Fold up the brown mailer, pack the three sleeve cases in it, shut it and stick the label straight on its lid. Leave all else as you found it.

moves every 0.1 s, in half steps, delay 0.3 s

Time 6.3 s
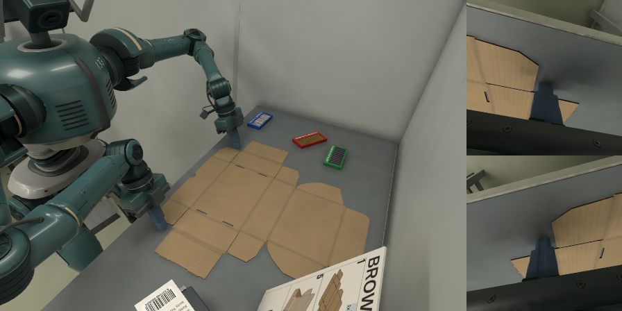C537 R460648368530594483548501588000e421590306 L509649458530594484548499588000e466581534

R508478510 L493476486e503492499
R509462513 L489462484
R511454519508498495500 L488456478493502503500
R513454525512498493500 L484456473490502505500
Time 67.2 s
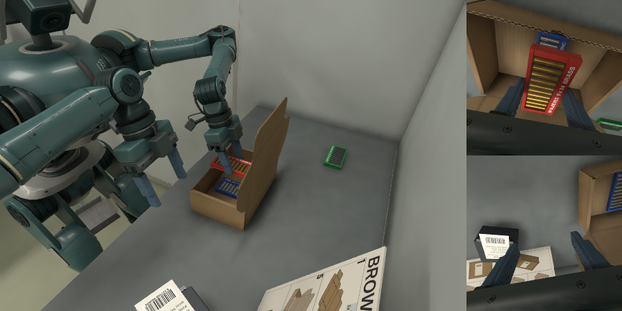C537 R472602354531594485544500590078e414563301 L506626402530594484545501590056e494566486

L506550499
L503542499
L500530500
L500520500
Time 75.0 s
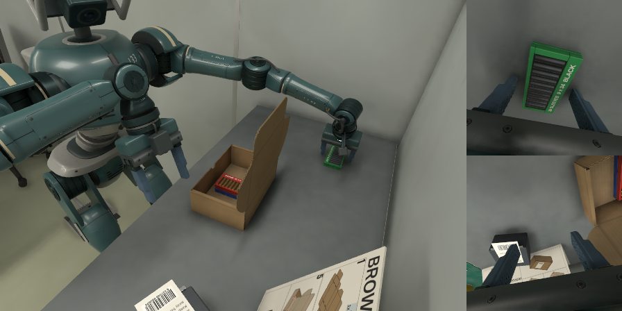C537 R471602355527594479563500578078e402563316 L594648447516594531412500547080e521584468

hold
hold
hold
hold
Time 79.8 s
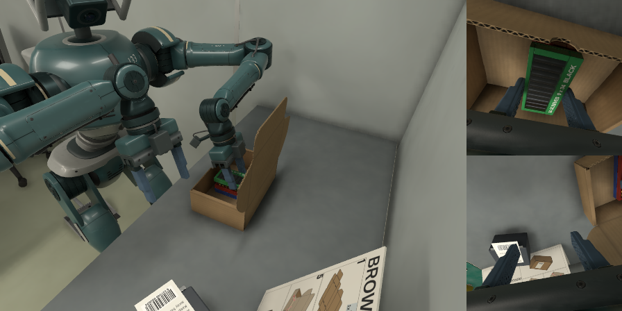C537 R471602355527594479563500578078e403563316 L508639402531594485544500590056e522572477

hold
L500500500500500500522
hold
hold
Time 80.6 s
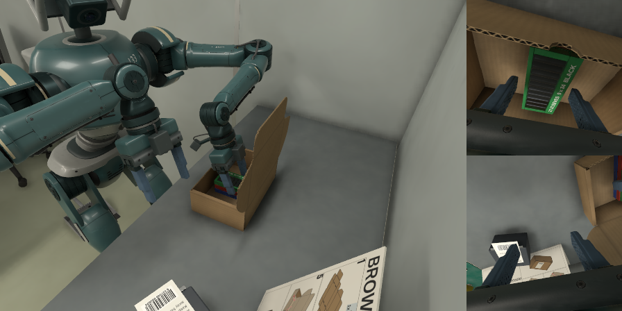C537 R471602355527594479563500578078e403563316 L508641402531594485544500590078e522573476

L490404505
L486398507
L488428507
L495472504
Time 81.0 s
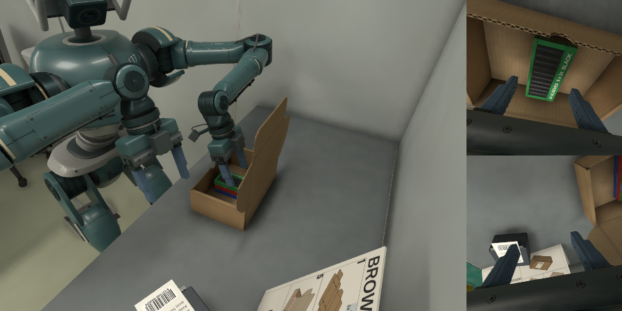C537 R471602355527594479563500578078e403563316 L507631402531594485544500590078e522570477

hold
hold
hold
hold
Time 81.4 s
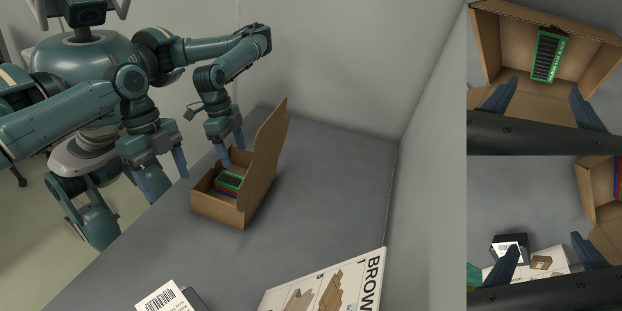C537 R471602355527594479563500578078e403563316 L505618403531594485544500590078e521562479

hold
L501500498
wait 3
B499497504
B496491513
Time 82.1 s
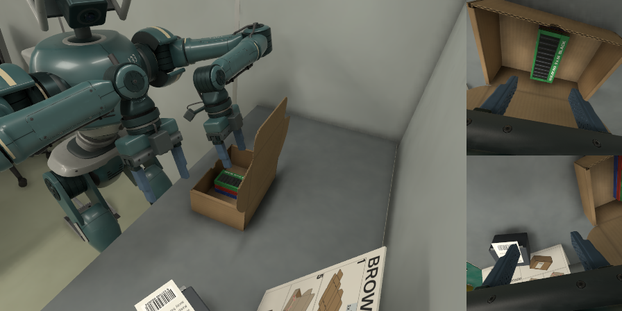C537 R471602355527594479563500578078e403563316 L506618403531594485544500590078e521562479

B493483523
L498500499 B491476532
B489471539
B488469543
B488469543
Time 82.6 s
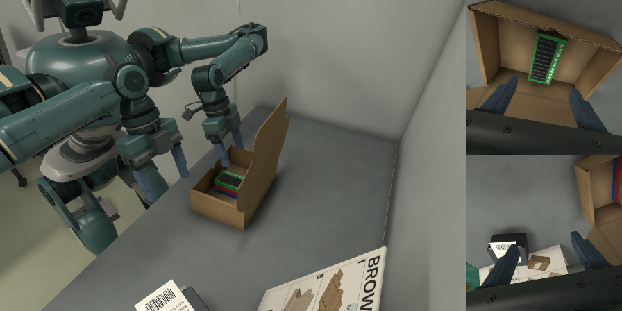C537 R471602356527594479560500580078e404563314 L504618405531594486541500591078e516562481

B489470541
B490475535
B493481527
B495488517
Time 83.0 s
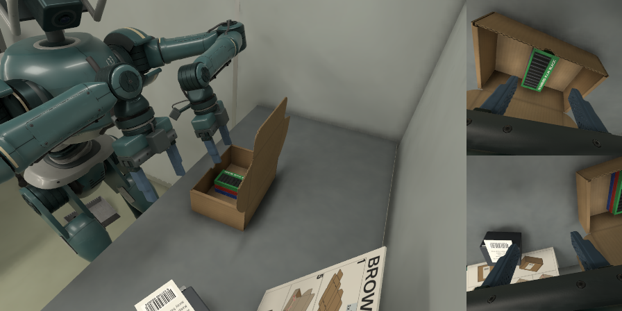C537 R470602357530594483549500587078e409563307 L496618409533594490529500596078e499562487

hold
hold
hold
hold
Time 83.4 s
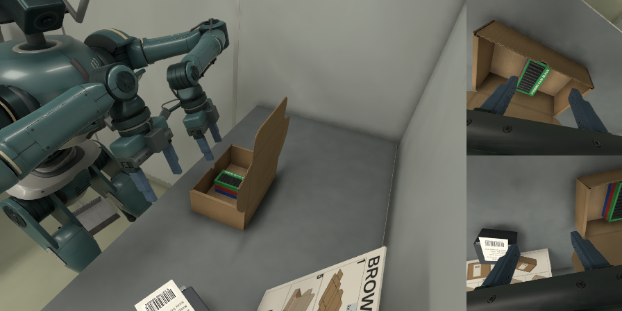C537 R469602357531594486541500591078e413563302 L491618412534594493520500598078e487562489

hold
hold
R507500497 L505498503
R536496481507500500500 L536488518498504503500
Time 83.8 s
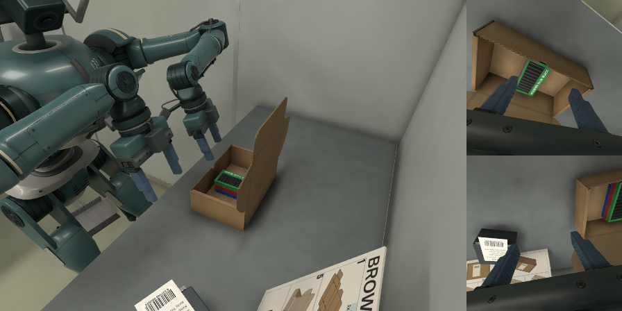C537 R469602358531594486542500591078e413563302 L491618412533594493520500598078e487562489

R569494463514502500500 L570478536496510507500
R583492456519502500500 L583476544493510507500
R584492454519500500500 L583474544493510507500
R582494453517500499500 L582474543493512507500
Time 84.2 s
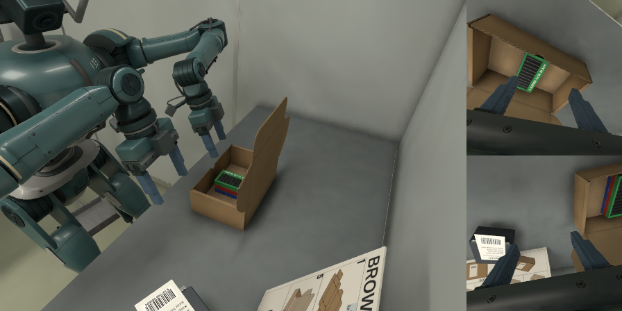C537 R475601355531594489542496591078e412564302 L496617415532594491523501597078e487563492

R581500455516502498500 L583474544493512507500
R567524462513502499500 L583474544494510506500
R551544473509502501500 L583472544494510506500
R527534484 L583472544494510506500
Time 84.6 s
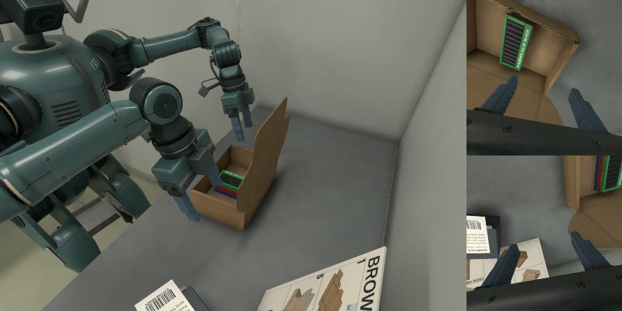C537 R493600344530595502543484589078e415567303 L515611425525595484530508595078e483565505

R508510495501500498500 L584474543494512506500
L583474541492512505500
R500500500 L580482542492510505500
L570508538495508504500
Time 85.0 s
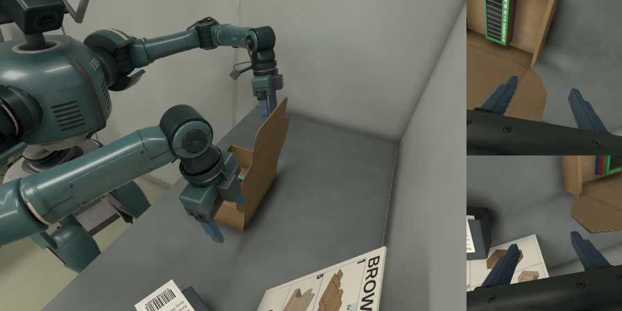C537 R502607339530595507544480588078e418571305 L531606434519596478536514592078e482566508

L555532529496506502500
L531526515
hold
L500500500
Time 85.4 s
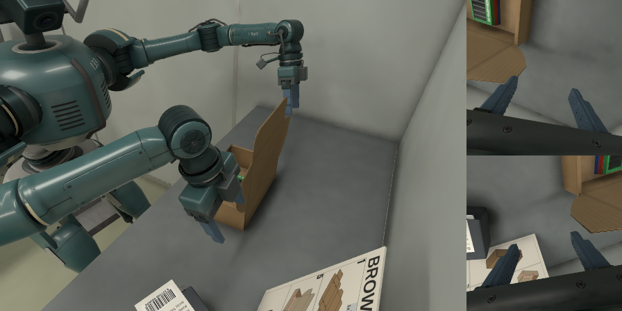C537 R502607339531595508544479588078e418572305 L550604444513595472543521588078e484567504

hold
R501500503 L498500499
R501500517 L490500486
R499502531 L481500478e498494503
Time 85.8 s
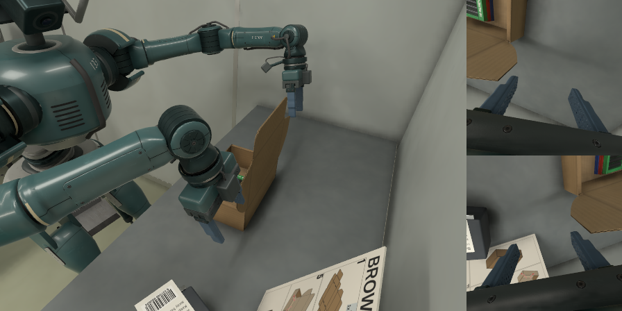C537 R502607339531595508544479588078e418572305 L552607445513595471544521588078e484569503

R489504528 L474500488e493490515
R477504525 L470500502e487496527
R471506534 L457504503e484504535
R468508542e493494496 L448506500
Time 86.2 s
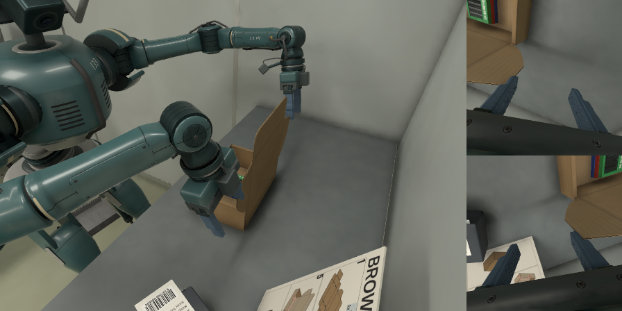C537 R501607343531595507544479587076e419571306 L550607442513595471543521588077e484568503

R469510552 L442508491
R476512556 L441510484
R485514557 L445512474
R494512561 L448512466502500501500
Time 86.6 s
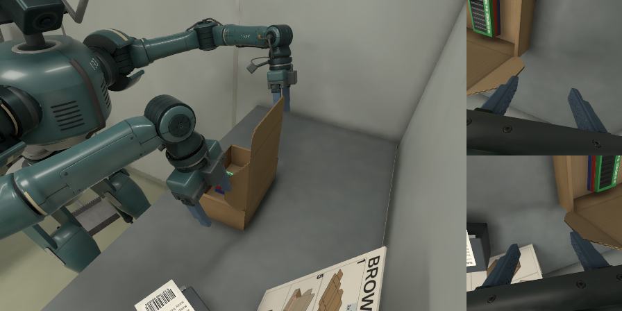C537 R495607350531595507544479588077e417571304 L540607444514595471543521588077e481568511

R509506560 L457506456
R520502551 L471502453
R515500531 L486500467
L496500488
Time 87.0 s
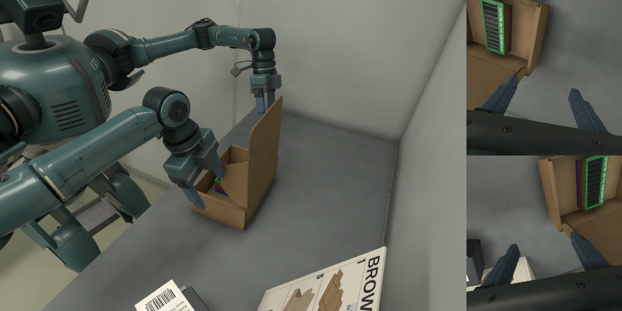C537 R492609363531595507543479588077e420571307 L528608438513595471543521588077e479568515

L499500497
hold
R498498496 L502498504500500500460
R488490478 L512484522500500500460
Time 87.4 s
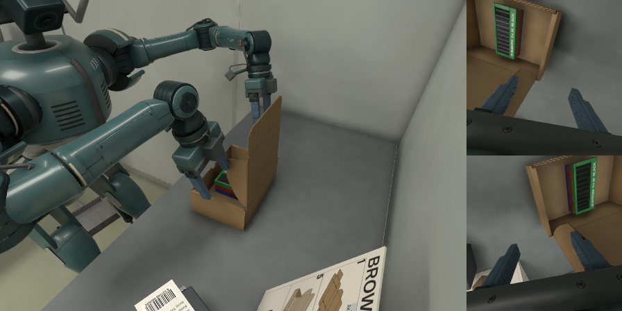C537 R495609368531595507544479587077e426570311 L526608432513595471543521588077e480568512

R481480459 L519468536500500500460
R479472455503508502500 L515446510503500499460
R479470458508518503500 L509430475507500497460
R487470461511522505500 L506422454509500494460
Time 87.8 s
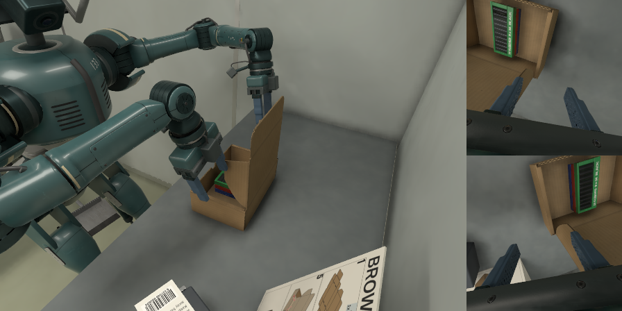C537 R494608366531595507544479588077e424570310 L527607434513595471543521588063e480568512

R495468463511524505500 L506422454509500494464
R507470474511526505500 L505424456508500495500
R520476480511526505500 L503426454508500495500
R535480487511526505500 L499432447508500495500
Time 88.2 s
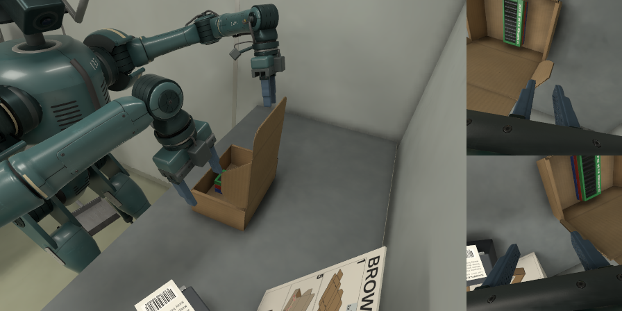C537 R489601356529595509555475580078e417568305 L530590430516596476544515589023e482561506

R544484495511526505500 L495444437508500495500
R548488503511526505500 L493466426508500495500e496462421
R550490504511526505500 L489488417508500495500
R549490501511526505500 L484502414506500494500
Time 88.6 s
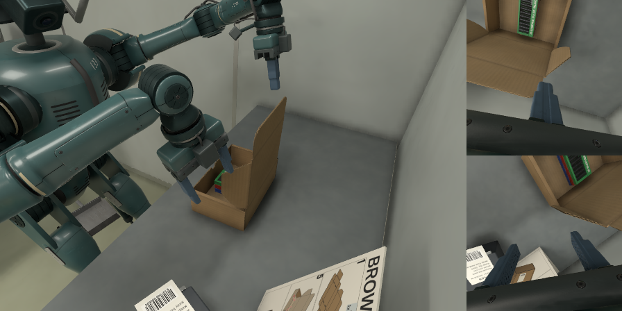C537 R495595352528595512571471564078e418567306 L530575419519597482544509589000e484552491

R547490501509522504500 L484508418506500494500
R528494504506514502500 L489508450
L496504483501500498500
R500500500
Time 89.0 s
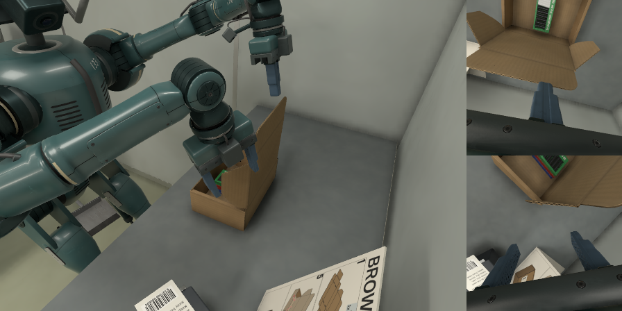C537 R505593352527595515583470546078e426565312 L527572401522597487544502590000e483545473

hold
hold
hold
L502498501
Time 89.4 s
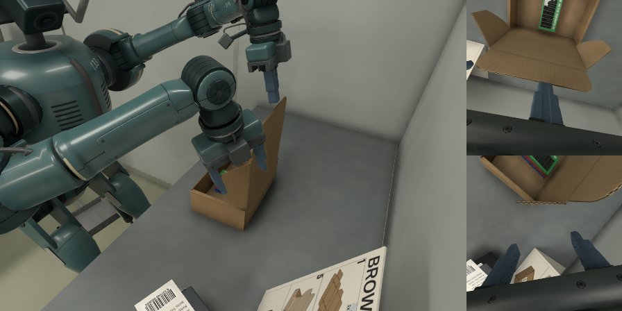C537 R508592352527595516585469542078e428564315 L526573397523597488544500590000e482545466

hold
hold
L499500502
hold
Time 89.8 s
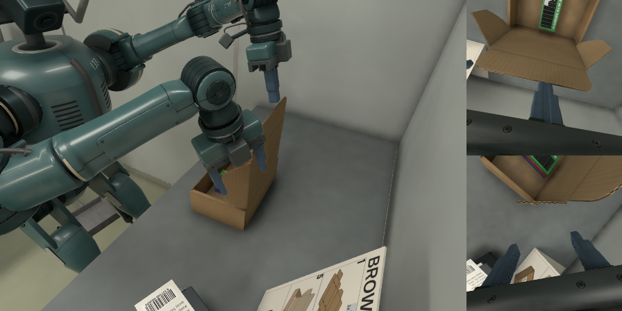C537 R508592352527595515585469542078e428564314 L527573397523597488544500590000e482545467

hold
L506514499
L509528497
L507530497
L497522501
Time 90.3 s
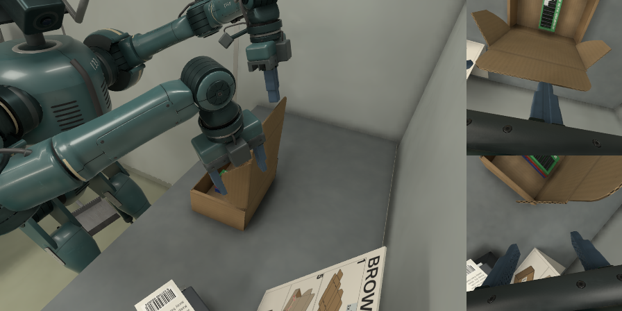C537 R508592352527595515585469543078e428564314 L526573397523597488544500590000e482545467

L475516513
L454518523
L449522527
L453524525
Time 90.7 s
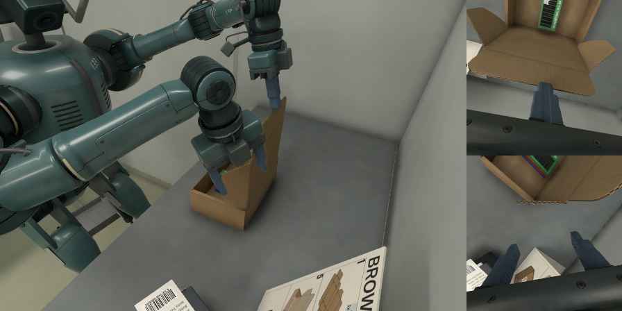C537 R508592352527595515585469543078e428564314 L527577397524596488544500590000e484547468

L462532518
L472538513
L483546508
L492554505
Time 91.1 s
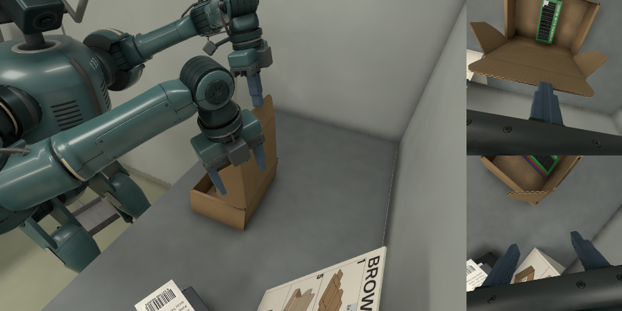C537 R507592352527595515585469543078e428565314 L517578402524596488544501590000e484547478

L497560501
L499552502502500501500
L501550498
L508548495
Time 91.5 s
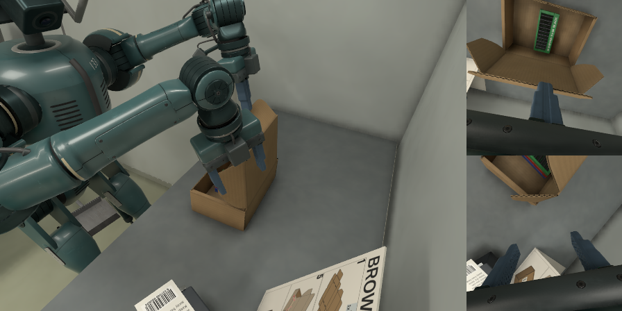C537 R508592352527595515585469543078e428565314 L512584404524596488544500590000e485550482

L510546495
L512538493
L508524495
L504504498e498494499
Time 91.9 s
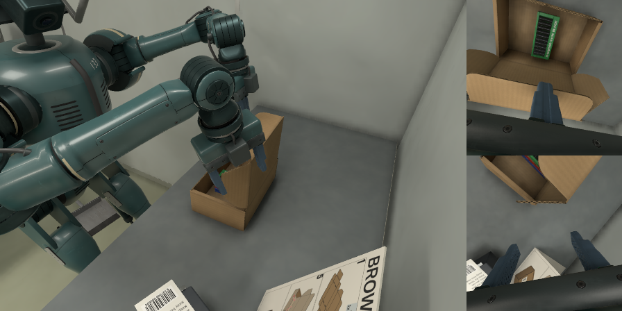C537 R508592352527595515585469543078e428564314 L512595404523597489544500590000e486554483

L496464502
L492432505
L493448503
L497482501
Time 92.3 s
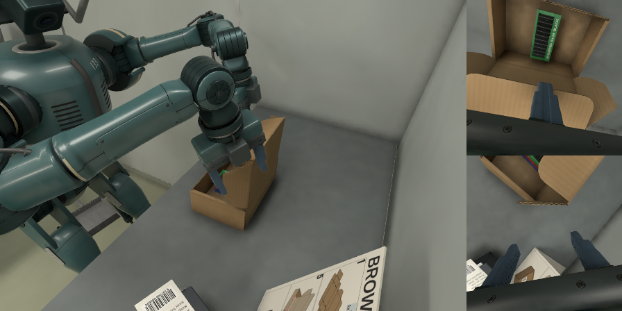C537 R508592352527595515585469543078e428564314 L514599404523597489544500590000e487556483

hold
hold
hold
hold
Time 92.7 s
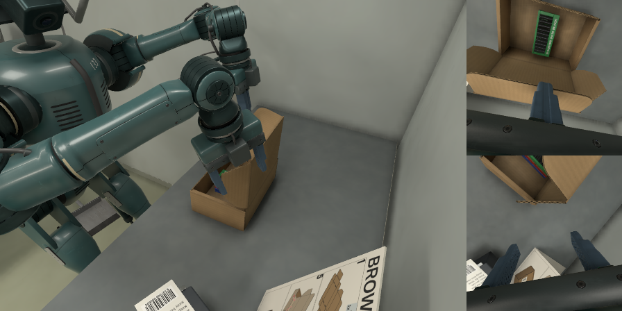C537 R508592352527595515585469543078e428564314 L512589404523597489544500590000e485551482

hold
R503500499 L501502498
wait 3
R503504509 L503466521491488506540
R505508518 L513434542485474512540
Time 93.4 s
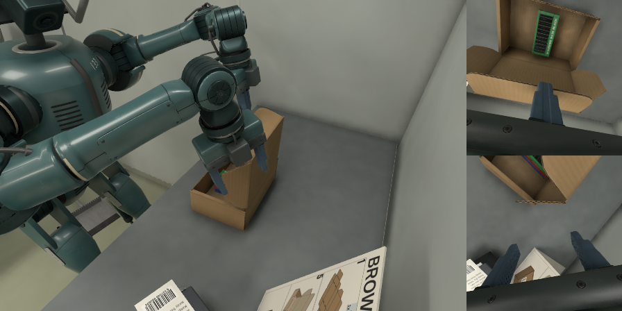C537 R508592352527595515585469542078e428564315 L513589404523597489544500590000e485551482

R506510523 L543440551483470515540
R508510522 L571470546485470516540
R509512520 L589494539485470516540
R508510522 L591508532485472516540
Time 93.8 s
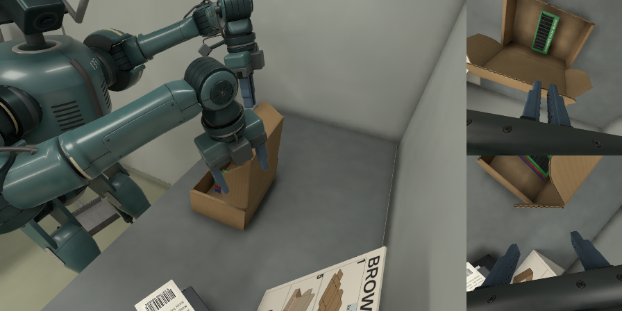C537 R509593355527595515585469543078e429565315 L515580410519597484533509594016e484550486

R506508523 L581530529486472517540
R508508522 L566554523487470516500
R508510522 L535580513489470517500
R507508519 L506588502489472517500
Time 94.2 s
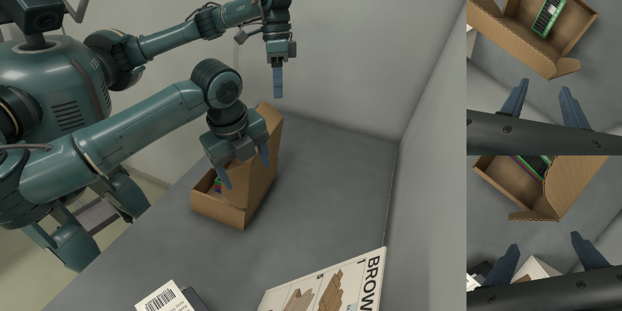C537 R510596360527595515585469543078e431565318 L534580419511596476509523597052e485553488

R504504512 L495558497493484510500
L498516499498494503500
R498500499 L498498499
hold
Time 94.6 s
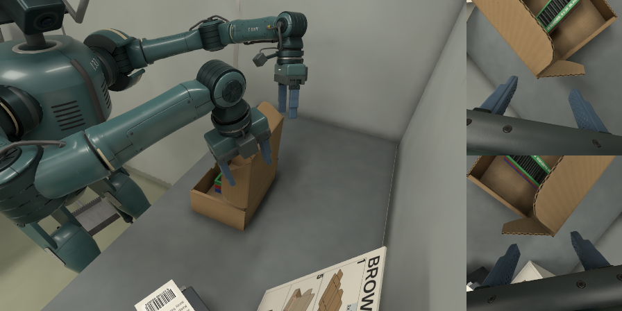C537 R512597364527595515585469543078e434566321 L540595421505595470487530594078e487562489

R500504500 L500504500
R498524499500502500500 L499524502500498500500e499504509
R496542500502506501500 L494542501499492502500
R492536516505516503500 L481534497498480506500
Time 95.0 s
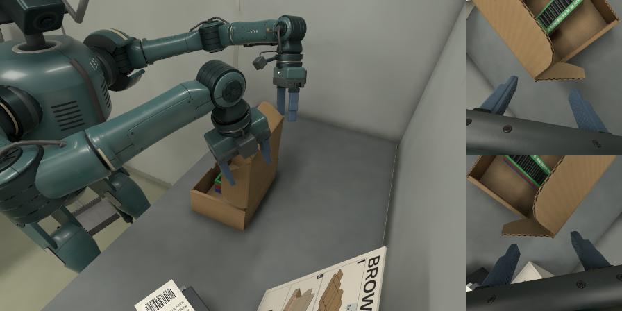C537 R512598364527595515585469543078e434566321 L540597421504595469484531594078e487563490

R491516537507526504500 L464516486499472509500
R494506553 L455506474
R498508558500498500500 L452508467500500500500
R485518550497484498500 L453520481500516496500
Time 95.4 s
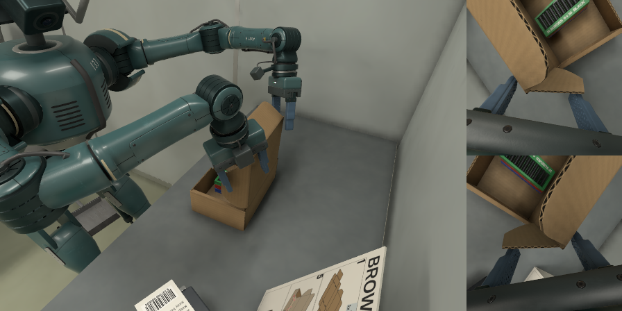C537 R511604367527595515589469534078e433569319 L537603420505595469473531591078e487565493

R466530538495476497500 L450532504502524494500
R461542527495480497500 L455540514500520496500
R464550519497490498500e489516484 L461548516499512497500
R467556514 L471556515500504500500
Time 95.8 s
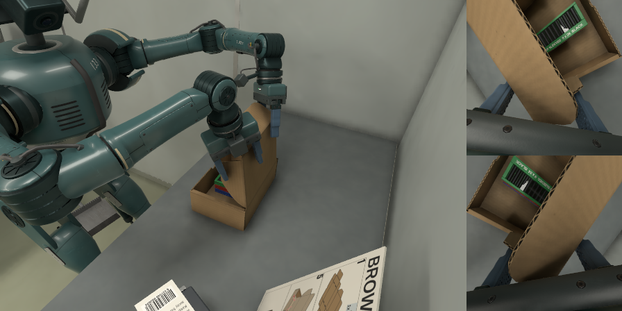C537 R508607378527595515588469537078e436570323 L526607416505595470476531592078e486566495

R476554508501500503500 L481552514
R486538503 L492532509501498503500
R496518500
L500500500500498500500
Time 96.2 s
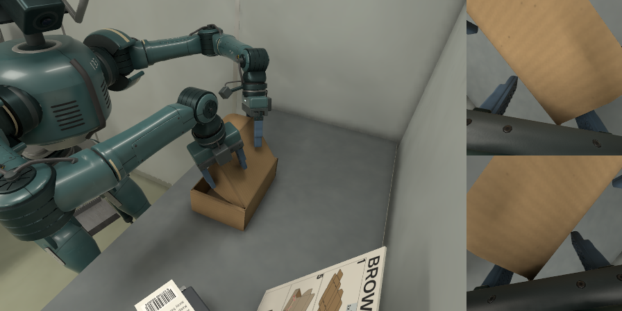C537 R501616381528595515584468544078e434573320 L519616419505595469484531594078e484570503

hold
hold
R477494495497494501500 L507470514500500500460
R458486487496488500500 L513440528499502497460
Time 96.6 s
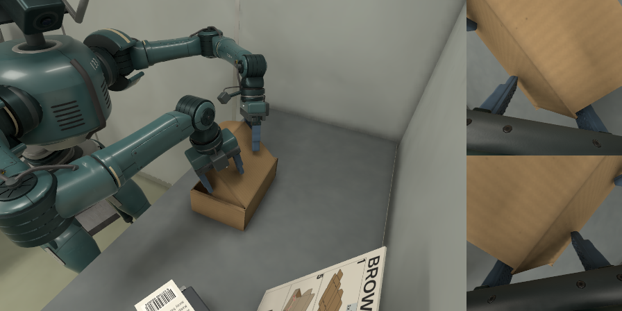C537 R500620382527595515584468544078e433576319 L518620420504595469483531594078e484572505

R461492482494484498500 L500420526495510490460e484470528
R479504481494482498500 L479420515493520481460e479472536
R490508489497486501500 L453440506492524476460e477482540
R496506495499494502500 L433464497493524474460e477494540
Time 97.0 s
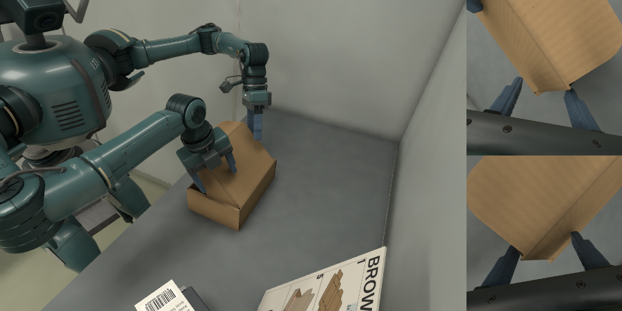C537 R494618380528595515581468549078e431575316 L519611423506595469485532594060e483570506

L420486491495524475463e479496532
L413502487495524475500
L413512487495522475500
L418522487496522473500
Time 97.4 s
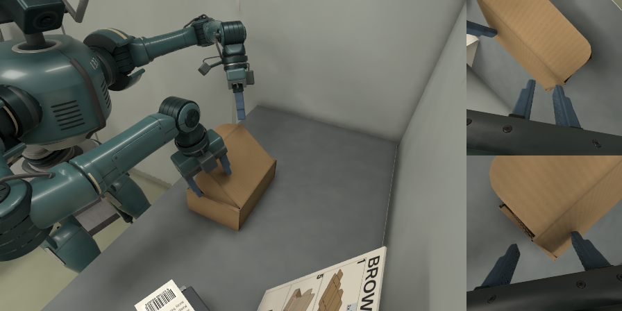C537 R492619378527595516577469555078e428575313 L507600424517591461508538592024e478566515

L447548490497522472500
L477566492497520475500
L492546495497512486500
hold
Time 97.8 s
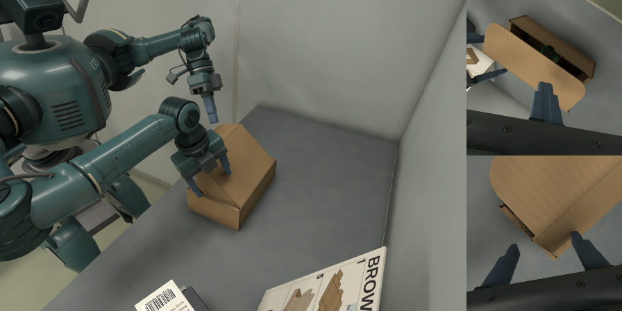C537 R492619378527595516577469555078e428575313 L489604421528585454532537587000e475567520

R500500500 L500502500500502500500
hold
hold
hold
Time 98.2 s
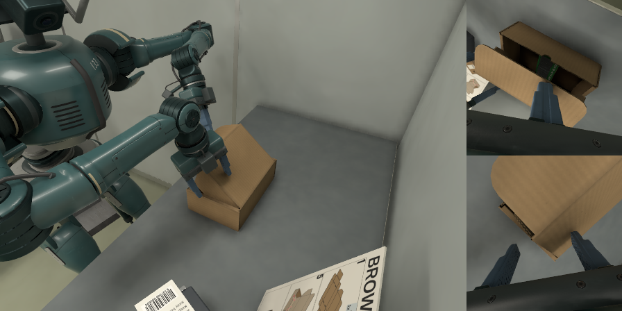C537 R492619378527595515577469555078e428575313 L487611420532581451542535584000e474571522

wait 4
L506524499500504500500
L510548495500508500500
L517546492
L522528488
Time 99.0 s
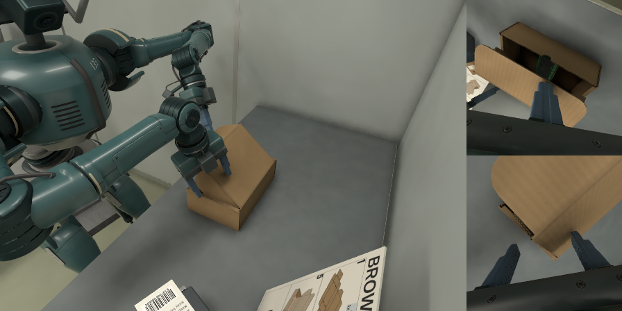C537 R492619378527595515577469555078e428575313 L488612420531581451542535584000e474571522

L527518484e511498486
L530512483
L521504490
R497504501 L509504497
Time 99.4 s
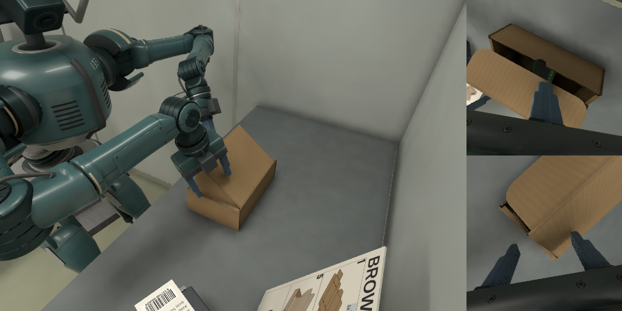C537 R492619378527595515577469556078e428575313 L491620419530581450545535582000e475575521

R485512505500504500500 L499512502
R473524509500508500500 L492522505
R476528508 L490528505
R483528508 L487526509
